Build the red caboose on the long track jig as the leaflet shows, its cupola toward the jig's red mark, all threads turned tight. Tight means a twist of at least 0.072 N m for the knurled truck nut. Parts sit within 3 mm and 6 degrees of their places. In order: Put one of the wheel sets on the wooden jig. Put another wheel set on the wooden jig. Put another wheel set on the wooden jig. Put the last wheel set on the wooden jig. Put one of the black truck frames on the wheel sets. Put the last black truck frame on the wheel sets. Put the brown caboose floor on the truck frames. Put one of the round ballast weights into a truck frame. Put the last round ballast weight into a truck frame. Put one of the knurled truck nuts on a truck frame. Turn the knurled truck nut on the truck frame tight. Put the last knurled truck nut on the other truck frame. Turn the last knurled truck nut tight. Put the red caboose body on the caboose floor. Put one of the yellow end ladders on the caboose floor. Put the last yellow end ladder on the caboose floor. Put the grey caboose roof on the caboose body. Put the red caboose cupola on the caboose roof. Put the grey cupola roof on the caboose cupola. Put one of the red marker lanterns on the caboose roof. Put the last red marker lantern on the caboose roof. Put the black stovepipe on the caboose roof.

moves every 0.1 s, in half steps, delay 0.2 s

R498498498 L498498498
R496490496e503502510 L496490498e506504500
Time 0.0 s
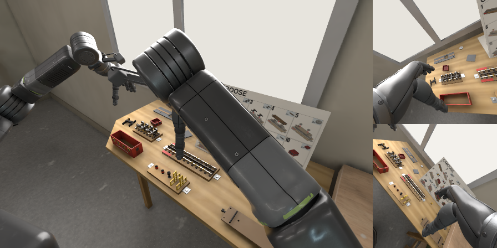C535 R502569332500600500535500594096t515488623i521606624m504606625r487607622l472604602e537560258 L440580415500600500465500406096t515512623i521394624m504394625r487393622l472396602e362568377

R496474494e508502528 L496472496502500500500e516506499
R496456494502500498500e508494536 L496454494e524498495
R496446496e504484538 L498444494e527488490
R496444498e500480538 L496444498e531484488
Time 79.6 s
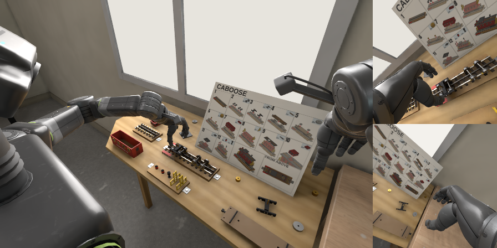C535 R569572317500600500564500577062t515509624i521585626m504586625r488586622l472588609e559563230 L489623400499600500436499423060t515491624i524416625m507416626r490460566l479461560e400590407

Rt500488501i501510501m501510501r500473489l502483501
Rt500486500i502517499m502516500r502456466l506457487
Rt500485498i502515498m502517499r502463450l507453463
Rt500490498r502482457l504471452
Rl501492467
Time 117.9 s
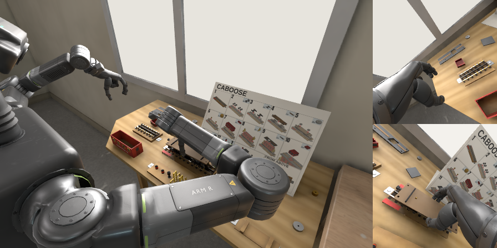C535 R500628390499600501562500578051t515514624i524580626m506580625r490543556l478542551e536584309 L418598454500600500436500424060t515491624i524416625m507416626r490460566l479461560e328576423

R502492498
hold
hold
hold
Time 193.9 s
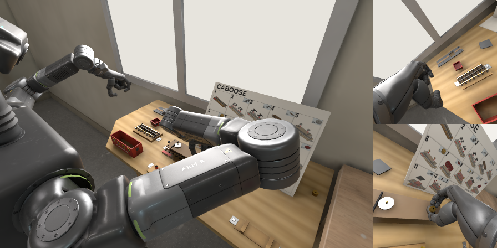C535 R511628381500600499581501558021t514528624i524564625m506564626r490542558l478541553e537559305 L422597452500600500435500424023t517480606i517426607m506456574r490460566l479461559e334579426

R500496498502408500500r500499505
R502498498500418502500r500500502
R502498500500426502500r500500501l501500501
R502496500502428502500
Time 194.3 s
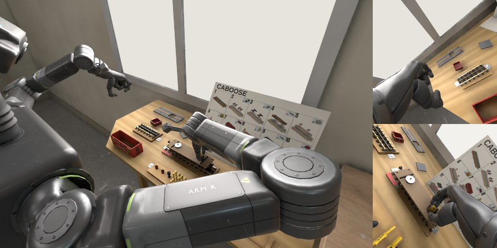C535 R511628380501600499513501599022t514528624i524565625m506565626r490540565l478539559e540560286 L422597452500600500435500424023t517480606i517426607m506456574r490460566l479461559e333578426

R500498500502430500500e504528500
R500498500502426500500e506558508
R500500498500418500500e505584522
R500498496500408500500e500590538
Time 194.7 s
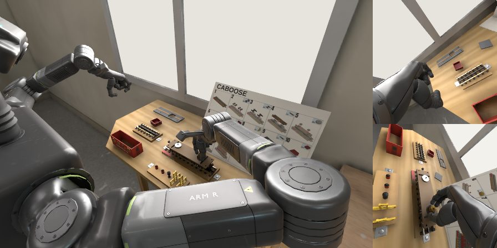C535 R511628381501600500469501595022t514528624i524565625m506565626r490540566l479539559e540562285 L422597452500600500435500424023t517480606i517426607m506456574r490460566l479461559e333578426

R500500496500398500500
R500500498500388500500
R500496500500382500500
R498498498500380500500t501501500m500499500e470498608
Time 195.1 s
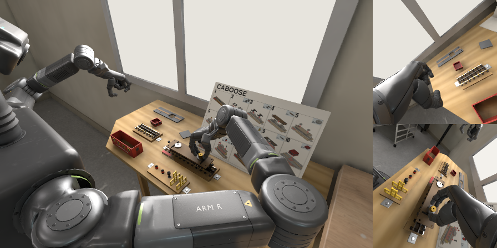C535 R511628381501600500419501559022t514528624i524565625m506565626r490540566l479539559e541578293 L422597452500600500435500424023t517480606i517426607m506456574r490460566l479461559e334579426

R498498498500398500500t501505500i500496500m500494500
R500496498500428498500
R502498498500460498500t500505500i500496500m500494499e486490533
Rt500499499i500495500m500494499
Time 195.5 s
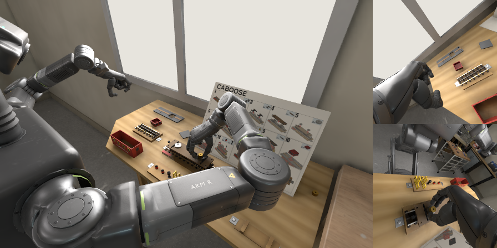C535 R511628381499600501401499483019t515529624i524564625m506564626r490540566l479539559e536579312 L422597452500600500435500424023t517480606i517426607m506456574r490460566l479461559e334579426

Rm500499499
Rt500499500i500495500m500499500
R500498498i500495500
R500498498500504500500i499498500
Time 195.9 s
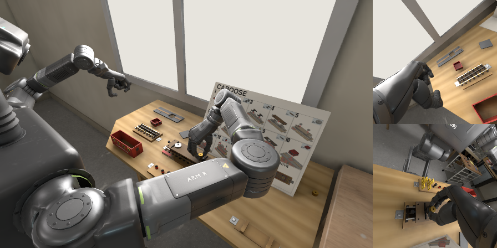C535 R511628381500600500406500466014t515530624i524558625m506559625r490540566l479539559e534578317 L422597452500600500435500424023t517480606i517426607m506456574r490460566l479461559e334579426

R500498498500520500500t500506498i499498498m500497498r500500499
R502498498500542500500t500510497i498497498m500495498r500500497l500500497
R502498496500576498500i499496498
R500498496500604498500t501510498i499495499m499495498r500500497e529498410
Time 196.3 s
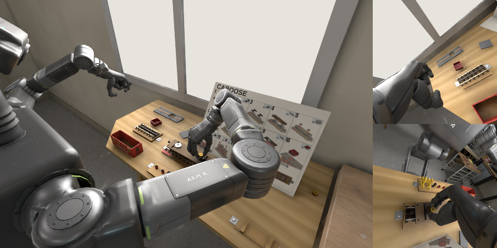C535 R511628381500600500403500475012t515531624i524557625m506558625r490540566l479539559e535579314 L422597452500600500435500424023t517480606i517426607m506456574r490460566l479461559e334579426

R502498496502616500500t502511497i499494498m499494497r500500497l501500498
R502498498502614502500t502513496i499494498m499493497r500500497l501501498e520484401
R500498498502606502500t502514496i498492497r500500497l501501498e513472419
R500496498502598500500t502514495r500500497l500500498
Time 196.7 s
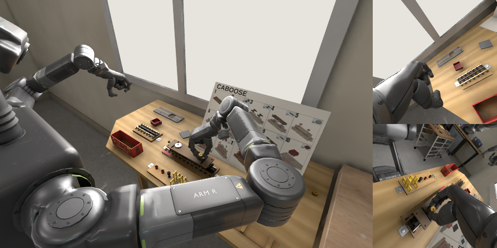C535 R511628381501600499406501535010t515532624i524557625m506558625r490540562l479539556e539578299 L422597452500600500435500424023t517480606i517426607m506456574r490460566l479461559e333578426

R500498498502590500500m500493496l500500498e503464452
R500498498502582500500r500501497l500500498
R500498496500578500500e499464484
R498498496500578500500
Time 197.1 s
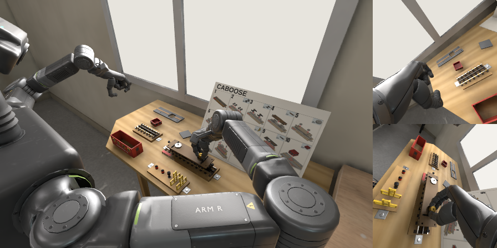C535 R511628381501600500458500591009t515532624i524556625m506557625r491540559l479540553e541571284 L422597452500600500435500424023t517480606i517426607m506456574r490460566l479461559e334579426

R498498498500580500500m500493497r499501499l500501499
R500498500500582500500
R500498500500588500500e499496544
R500498498500602500500r500502499l500501499
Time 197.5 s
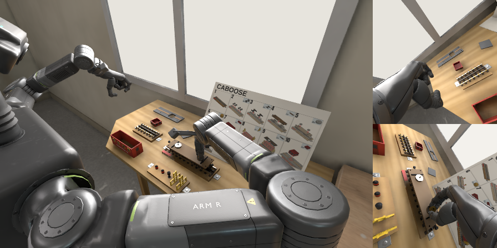C535 R511628381500600499511501599009t515532623i524556625m506558624r490541557l479541552e541568286 L422597452500600500435500424023t517480606i517426607m506456574r490460566l479461559e334579426

R500498498500612500500
R500498500500618500500e477498610
R500498500500620500500
R500498498498620498500e461488611
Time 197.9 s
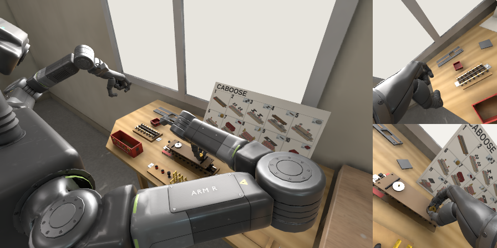C535 R511628381499600500574501568009t515532623i524556625m506558625r490543556l478542551e539567303 L422597452500600500435500424023t517480606i517426607m506456574r490460566l479461559e334579426

R498498496498606500500t501508498i499495498m500496498e456464595
R498496496498580500500t500501500i500499500m500499500e460450569
R500496496498550500500t500499500i500501500m500501500e472458540
R500498496498524500500t500499500i500502500m500501500
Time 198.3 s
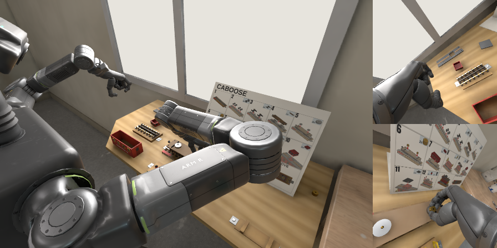C535 R511628381500600500600500497010t515532624i524557625m506558625r490543556l478542551e531562321 L422597452500600500435500424023t517480606i517426607m506456574r490460566l479461559e334579426

R500498496500500500500t500498500i500502500m500502500e494486504
R500498498500478500500t500498500i500503500m500502500e501480490
R502496498500450500500t500498500m500503500
R500498496500416500500t500499500i500504500m500503500r500499502l500499501
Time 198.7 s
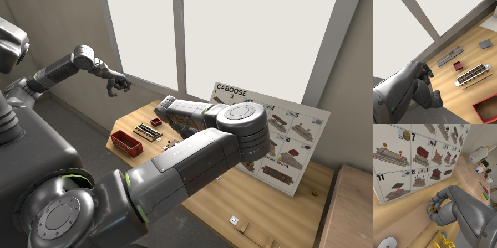C535 R511628381500600500599500484015t514530624i524559625m506560625r490543556l478542551e529557322 L422597452500600500435500424023t517480606i517426607m506456574r490460566l479461559e333578426

R500498496500392502500t501500500i500504500m500503500r500498504l500498504
R500498496500382502500r500497505l501497504
R500498498500382500500r500498506l501498505
R500498498502384500500i500501500m500501500r500500504
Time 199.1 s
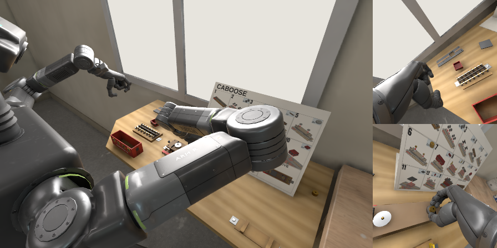C535 R511628381500600499594501534019t514529624i524563625m506563625r490542557l478541552e534556312 L422597452500600500435500424023t517480606i517426607m506456574r490460566l479461559e333578426

R500498498502390500500r500500504e517506409 Le498500500
R502498498502406500500l500500502
R502496498502420502500r500500502
R500496500500424502500r500500502l500500502
